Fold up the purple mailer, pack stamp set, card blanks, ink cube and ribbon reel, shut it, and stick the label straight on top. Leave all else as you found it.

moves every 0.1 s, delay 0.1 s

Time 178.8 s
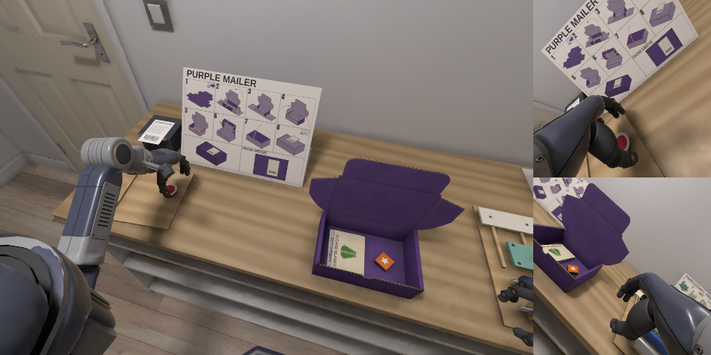C550 R610626278500595531501469595039t515520624i524574626m506574625r490541567l479539560e554631224 L433639367500600500467500406072t515497624i524410625m506410625r490460566l479461559e414619273 E516550

L481508509500496500500
L489505505
hold
hold
hold
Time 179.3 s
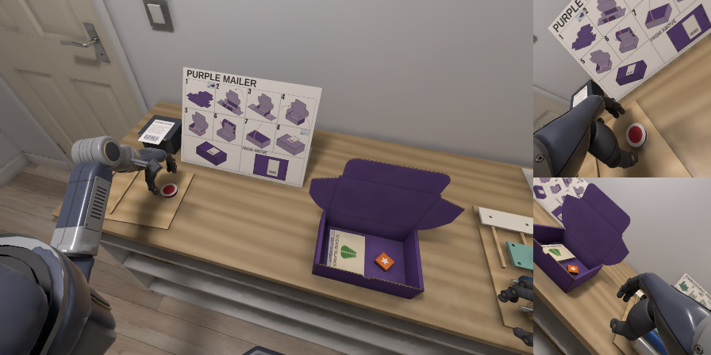C550 R610626278500595531501469595039t515520624i524574626m506574625r490541567l479539560e554631224 L424643372501600500472500404072t515497624i524410625m506410625r490460566l479461559e412617275 E516550

L500499499
L500506499
L501519498
L501525498e506506493
L501521499e504504495
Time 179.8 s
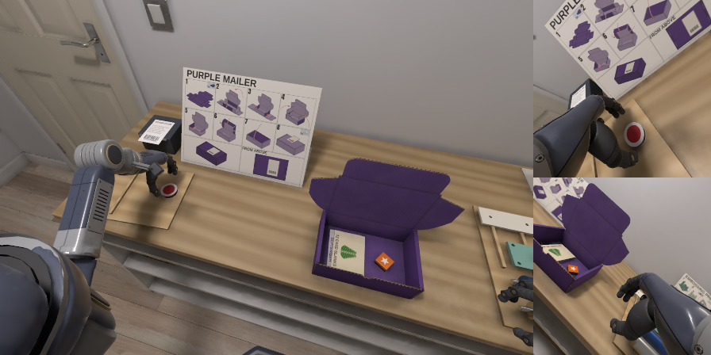C550 R610626278500595531501469595039t515520624i524574626m506574625r490541567l479539560e554631224 L424647372500600500472500404072t515497624i524410625m506410625r490460566l479461559e414619274 E516550

L500513499e503503497
L500509498e503502497
L500506499
hold
hold
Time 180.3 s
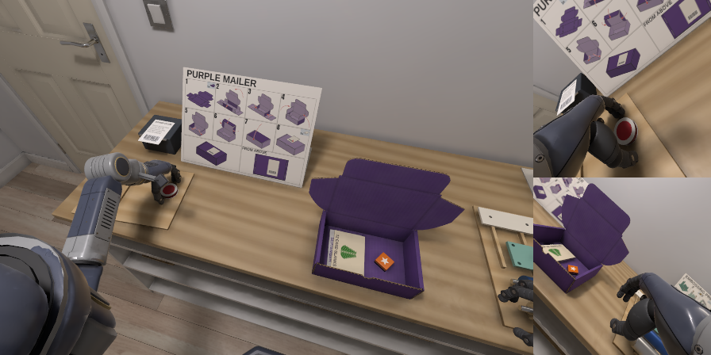C550 R610626278500595531501469595039t515520624i524574626m506574625r490541567l479539560e554631224 L424655372500600500472500404072t515497624i524410625m506410625r490460566l479461559e415620272 E516550

hold
Lt500493501i500505500m500505501
hold
Lt500494500i500505500
Lt500497500i500505500m500505500
Lt500497500i500505500
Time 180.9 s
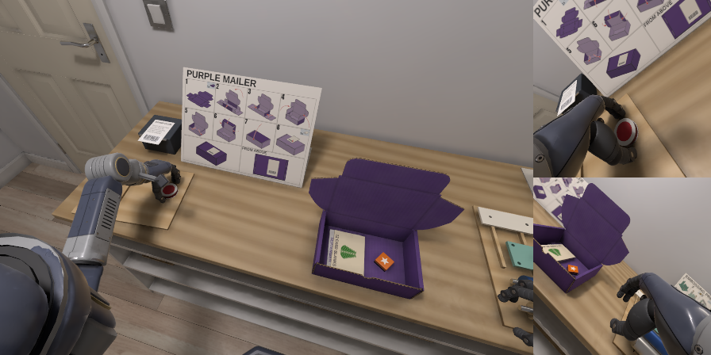C550 R610626278500595531501469595039t515520624i524574626m506574625r490541567l479539560e554631224 L424655372500600501472501404062t515491625i524415625m506411625r490460566l479461559e415620272 E516550

Lt500496500i500505500m500501500
Li500505500
Lt500497500i500505500
Lt500496500i500505500
Li500505500
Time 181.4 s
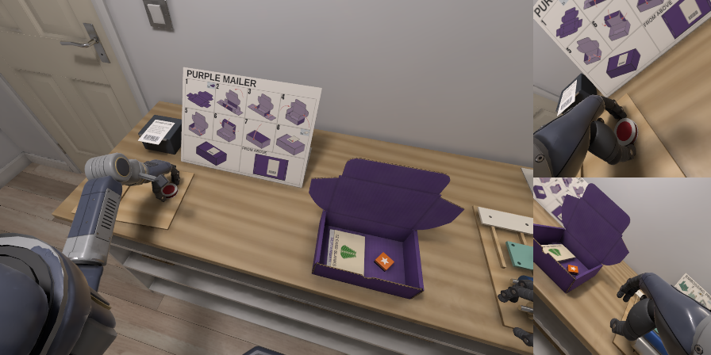C550 R610626278500595531501469595039t515520624i524574626m506574625r490541567l479539560e554631225 L424655372500600500472501404055t515486625i524422625m506411625r490460566l479461559e415620272 E516550

Lt500496500i500505500
Lt500496500i500505500m500501500
Lt500499500i500501500
Lt500495499i500502499m500503500r500500499
Lt501490499i499504499m500506500r500500497l500500498
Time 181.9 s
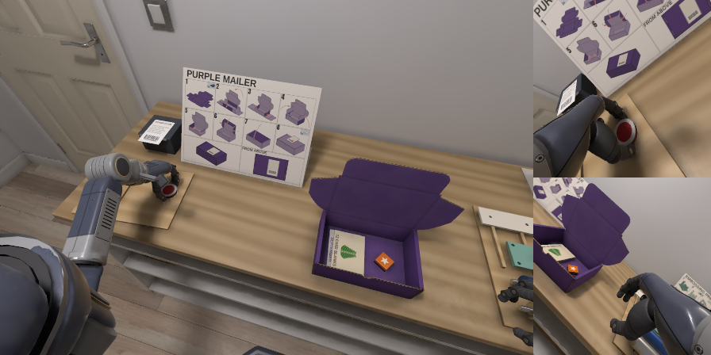C550 R610626278500595531501469595039t515520624i524574626m506574625r490541567l479539560e554631225 L424655372500600500472500404051t515485625i524427626m506411625r490460566l479461559e415620272 E516550

Lt501488498
Li499507499m500508499r500500497l501500497
Li499508499r500500497
Lt501491499i499510499r500500497l501499498
Lm500502500r500500497l500500498
